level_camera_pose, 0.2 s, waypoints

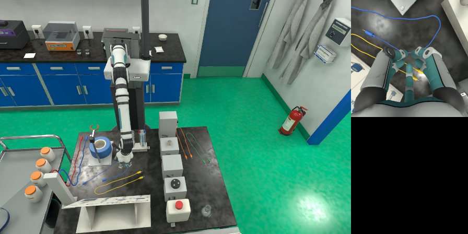R -260 1234 764, -20 98 7, 98 19 5, 25, tips 0 -20 147, 19 -6 146, 12 17 147, -12 16 147, -20 -6 147. Base. Camera 1330, 5 71 70, 100 -8 0
R435809441480598507598519505025t500500500i500500500m500500500r500500500l500500500 B500500500

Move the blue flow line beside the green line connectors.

R432806438487599507595514473025
